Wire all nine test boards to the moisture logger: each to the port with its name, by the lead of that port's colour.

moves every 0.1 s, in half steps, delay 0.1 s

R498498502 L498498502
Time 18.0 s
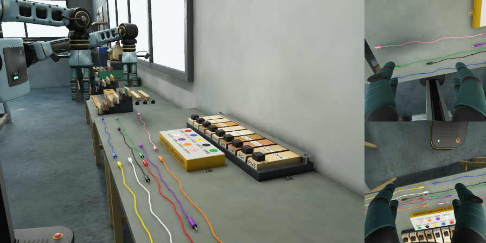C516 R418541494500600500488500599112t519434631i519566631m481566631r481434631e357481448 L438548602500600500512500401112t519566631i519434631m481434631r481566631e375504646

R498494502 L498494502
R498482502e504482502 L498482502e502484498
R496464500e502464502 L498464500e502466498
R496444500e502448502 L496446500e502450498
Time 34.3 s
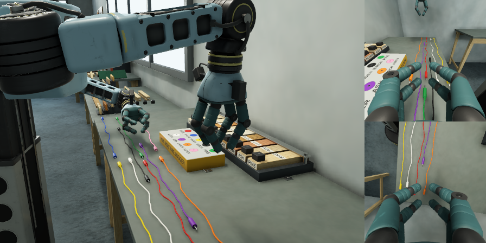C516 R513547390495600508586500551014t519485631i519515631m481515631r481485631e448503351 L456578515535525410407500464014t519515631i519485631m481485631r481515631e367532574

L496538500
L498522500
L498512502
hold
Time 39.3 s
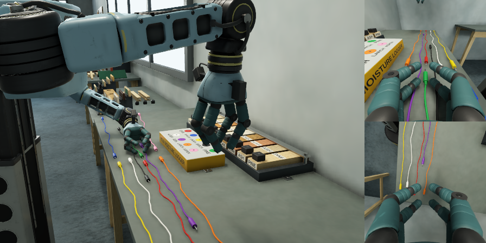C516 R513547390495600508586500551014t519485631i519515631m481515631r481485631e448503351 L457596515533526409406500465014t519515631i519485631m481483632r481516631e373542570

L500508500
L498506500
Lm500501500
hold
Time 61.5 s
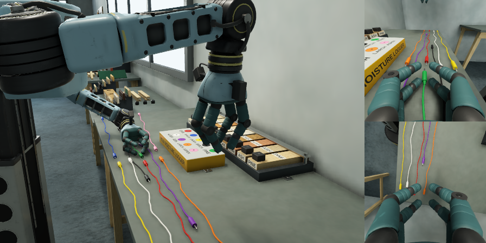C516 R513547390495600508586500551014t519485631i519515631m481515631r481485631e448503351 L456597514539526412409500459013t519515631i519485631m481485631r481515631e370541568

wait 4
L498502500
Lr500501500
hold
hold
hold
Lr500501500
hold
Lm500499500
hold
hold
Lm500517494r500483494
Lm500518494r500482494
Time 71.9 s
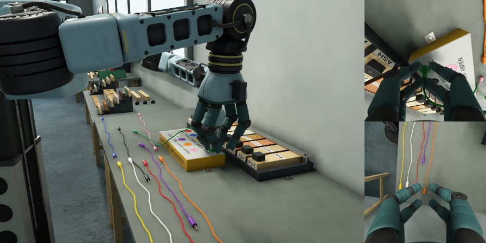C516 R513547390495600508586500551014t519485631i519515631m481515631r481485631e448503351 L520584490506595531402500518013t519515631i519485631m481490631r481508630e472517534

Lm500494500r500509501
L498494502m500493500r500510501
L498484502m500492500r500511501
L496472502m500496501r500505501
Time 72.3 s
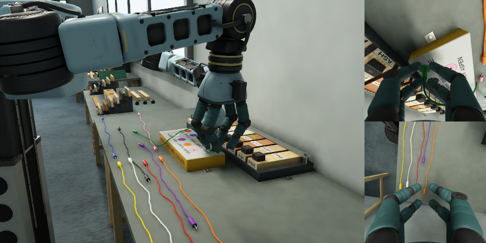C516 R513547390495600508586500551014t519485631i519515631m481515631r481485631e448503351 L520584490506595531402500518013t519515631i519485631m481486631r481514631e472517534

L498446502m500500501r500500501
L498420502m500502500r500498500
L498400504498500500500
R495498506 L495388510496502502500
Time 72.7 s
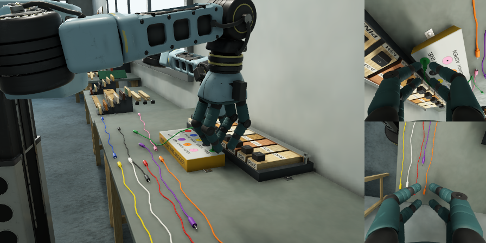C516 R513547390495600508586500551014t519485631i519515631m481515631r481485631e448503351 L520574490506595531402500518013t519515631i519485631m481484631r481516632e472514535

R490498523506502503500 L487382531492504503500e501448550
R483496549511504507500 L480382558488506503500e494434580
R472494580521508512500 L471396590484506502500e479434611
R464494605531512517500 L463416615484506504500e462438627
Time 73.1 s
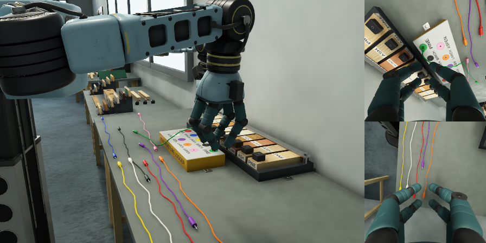C516 R512547395493599512587500549014t519485631i519515631m481515631r481485631e448503351 L519554495506597525402501520013t519515631i519485631m481485631r481516631e473505544

R456492624542514522500 L457440633481506506500e443458635
R453492636550516525500 L455460640481508506500e425478634
R453492640554518525500 L452476644481508508500
R453494638558520524500 L452484646481508508500
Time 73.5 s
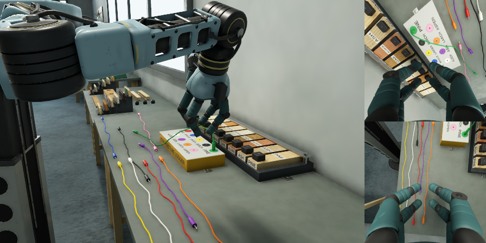C516 R505546416483592536591500542014t519485631i519515631m481515631r481485631e451506353 L512544517505599514403501525013t519515631i519485631m481485631r481516631e464497567

R453496636560520524500 L452492646481508508500
R451498636560520522500 L452498646481508506500
R449500638560520520500 L454502646483506506500
R449506638561520518500 L454504646485506507500
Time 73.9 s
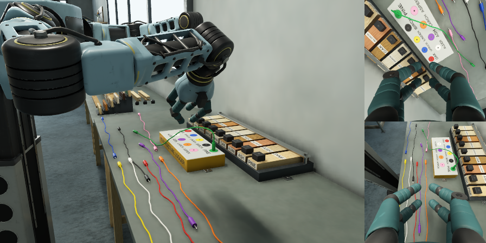C516 R497545440478572566595500532014t519485631i519515631m481515631r481485631e451510354 L504543542502600502404501530013t519515631i519485631m481485631r481516631e446498586

R451514632557518515500e499546514 L457508637487506507500
R455522618549516513500 L460512623487506505500
R465530591537512508500 L469518595492504503500
R474536560528510505500 L477522568494502503500
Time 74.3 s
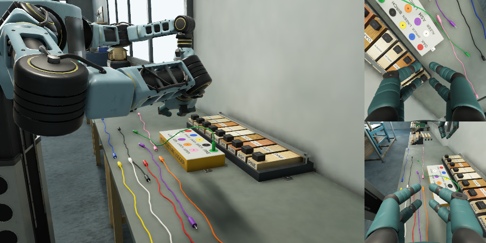C516 R489547463480546586598500522014t519485631i519515631m481515631r481485631e451518356 L498544564498600493406501533013t519515631i519485631m481485631r481516631e429498595

R485528531 L486518537
hold
R498504502
hold
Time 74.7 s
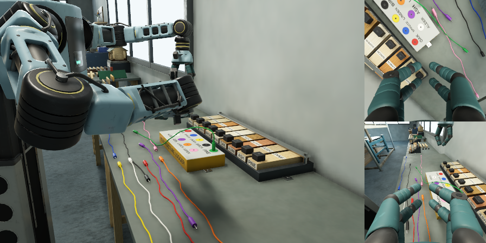C516 R487551469483538591598500519014t519485631i519515631m481515631r481485631e450523358 L496547571497600491406500534013t519515631i519485631m481485631r481516631e424499596

hold
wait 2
L498498496
hold
L498498496
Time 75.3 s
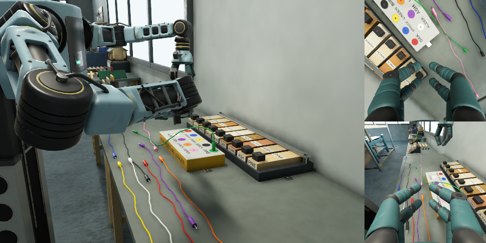C516 R487551469483538591598500519014t519485631i519515631m481515631r481485631e450523358 L496547571497600492406500533013t519515631i519485631m481485631r481516631e424499596

hold
hold
hold
B499504503
B497514513
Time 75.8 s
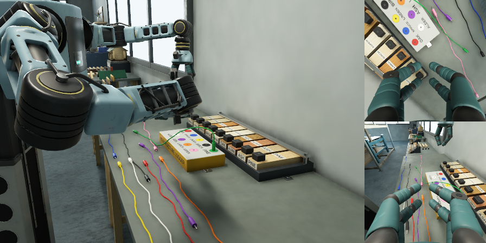C516 R487551469483538591598500519014t519485631i519515631m481515631r481485631e450523358 L496547571497600492406500533013t519515631i519485631m481485631r481516631e424499596

B495528527
B492541539
B490550547
B488554551
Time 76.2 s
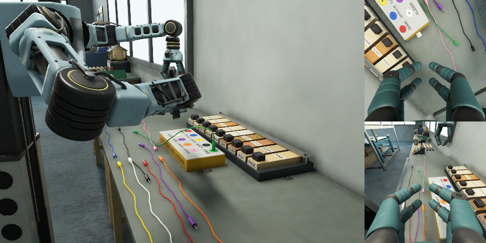C516 R483551489475538589596500527014t519485631i519515631m481515631r481485631e455523373 L483547591497600492403499525013t519515631i519485631m481485631r481516631e412499608

B489553550
L499496492 B490547544
B492536535
B495522522
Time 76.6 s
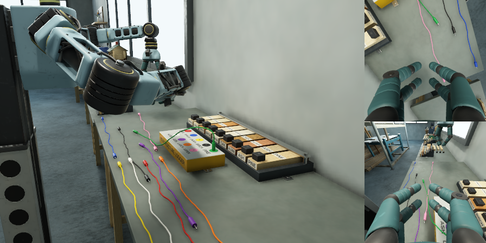C516 R471551524463538585591500540014t519485631i519515631m481515631r481485631e461523403 L457547625499600491401500511013t519515631i519485631m481485631r481516631e384499631

hold
hold
hold
hold
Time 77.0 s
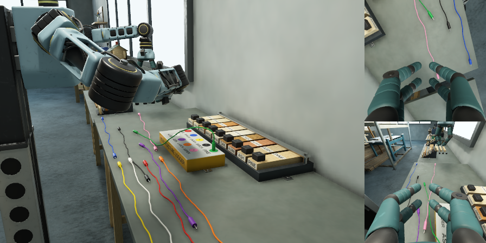C516 R470551527461538584590500543014t519485631i519515631m481515631r481485631e461523411 L453547628499600491400500509013t519515631i519485631m481485631r481516631e377499636

R493498505500500500500
hold
hold
hold
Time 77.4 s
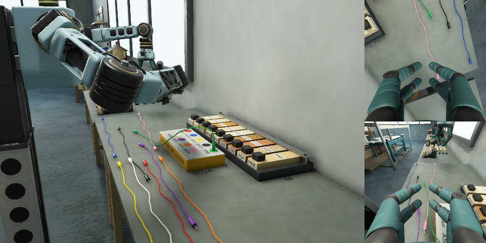C516 R469551528461538584590500543014t519485631i519515631m481515631r481485631e461523411 L452547629499600491400500509013t519515631i519485631m481485631r481516631e377499635

hold
hold
hold
R488498519
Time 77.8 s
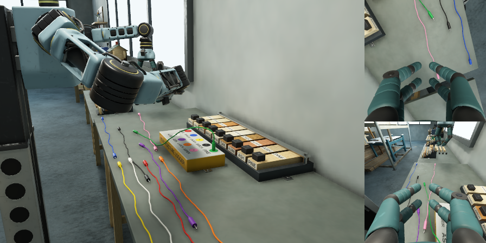C516 R470551528461538584590500543014t519485631i519515631m481515631r481485631e461524411 L453547628499600491400500509013t519515631i519485631m481485631r481516631e377499635

R476500540502500500500
R463500569504500502500
R453498590504502502500
R443498609506502503500
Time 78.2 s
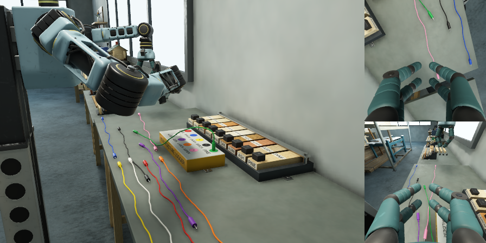C516 R466552536460536584590500543014t519485631i519515631m481515631r481485631e463526415 L453547628499600491400500509013t519515631i519485631m481485631r481516631e377499635

R436500621506502503500
R432506624508502503500e532534606
R434516624508504503500
R437536617508504503500
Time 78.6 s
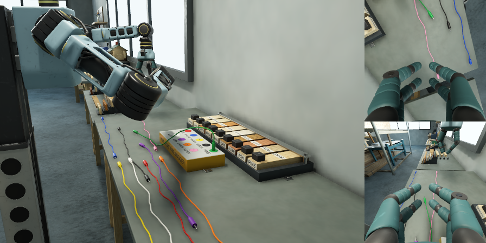C516 R456552557460533586591501542014t519485631i519515631m481515631r481485631e469533431 L453547629499600491400500509013t519515631i519485631m481485631r481516631e377499635

R442560607508504503500
R452590586508502503500
R464612563506502501500
R479620536506502501500
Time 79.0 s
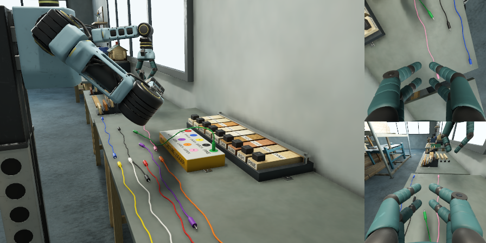C516 R447563575460528587591500541014t519485631i519515631m481515631r481485631e468541448 L453547629499600491400500509013t519515631i519485631m481485631r481516631e377499635

R488614517504504500500
R494598503
R496578500
R498556498
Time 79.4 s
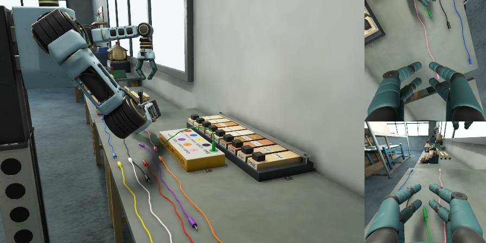C516 R444582578461526588591500540014t519485631i519515631m481515631r481485631e457552455 L453547629499600491400500509013t519515631i519485631m481485631r481516631e377499635

R500538498
R500522496
R500512496
hold
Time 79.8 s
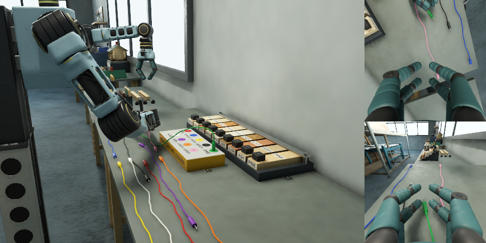C516 R445588578461526589592500540014t519485631i519515631m481515631r481485631e452555456 L453547629499600491400500509013t519515631i519485631m481485631r481516631e377499635

R498502498
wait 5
R500498496
hold
hold
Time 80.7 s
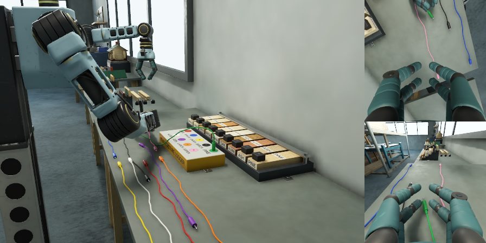C516 R445589578462526589592500540014t519485631i519515631m481515631r481485631e452556456 L453547629499600491400500509013t519515631i519485631m481485631r481516631e377499635

hold
R500502498
R502508496500498500500
R502520496500496500500
R502532496
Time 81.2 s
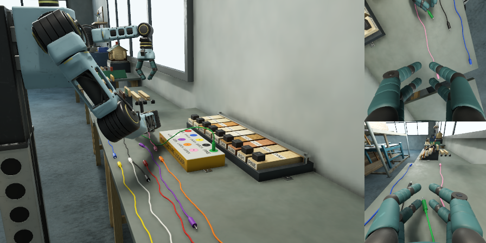C516 R445590578461526588592500540014t519485631i519515631m481515631r481485631e451556457 L453547629499600491400500509013t519515631i519485631m481485631r481516631e377499635

R500536498e488506519
R500534498500498500500
R500526498
R498518498
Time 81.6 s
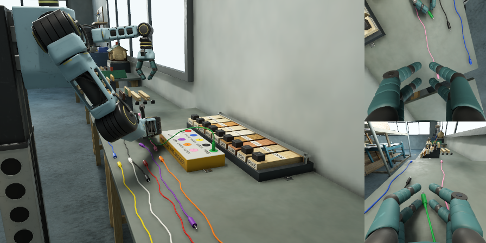C516 R445596578460526588591500542014t519485631i519515631m481515631r481485631e449557459 L453547629499600491400500509013t519515631i519485631m481485631r481516631e377499635

R498510498
hold
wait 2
R500500498m500483494r500517494
Rm500482494r500518494
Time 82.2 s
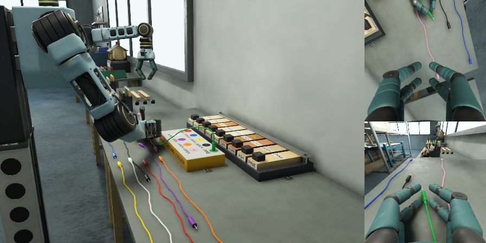C516 R445597578459526588591500542014t519485631i519515631m481515631r481485631e448557460 L453547629499600491400500509013t519515631i519485631m481485631r481516631e377499635

Rm500485495r500515495
Rm498490497r499510497
Rm498490496r499510496
Rm498490496r499510496
hold
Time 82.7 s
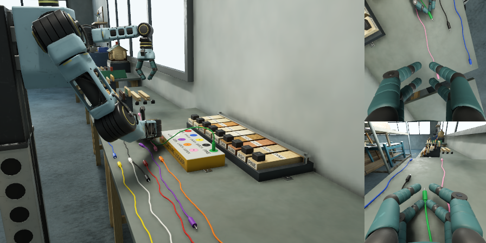C516 R445597578459526588591500542014t519485631i519515631m481509630r481491630e448557460 L453547629499600491400500509013t519515631i519485631m481485631r481516631e377499635

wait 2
R498492498
R498482498
R498460498
R498438498498496500500
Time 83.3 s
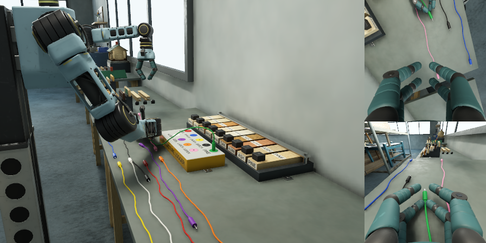C516 R445596578460526588591500542014t519485631i519515631m481508630r481491630e449557460 L453547629499600491400500509013t519515631i519485631m481485631r481516631e377499635

R502408498492488495500
R506382497485478491500e594430501
R517360486477466486500e612404511
R531350471472458481500e609386518
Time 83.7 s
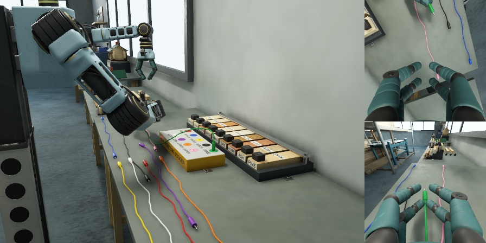C516 R446580578454532583587499549014t519485631i519515631m481508630r481491630e458551457 L453547629499600491400500509013t519515631i519485631m481485631r481516631e377499635

R551354449468452477500e595380519
R567364432468448473500e576382521
R580384417469446469500e560388520
R589404408471444467500e546396520
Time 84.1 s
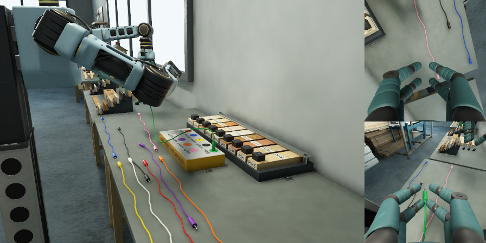C516 R455557569441553560571499571014t519485631i519515631m481508630r481491630e475531459 L453547629499600491400500509013t519515631i519485631m481485631r481516631e377499635

R594424400473444465500e535406517
R596440397477442464500e525416514
R597456393480442460500e519422508
R597466391482444458500
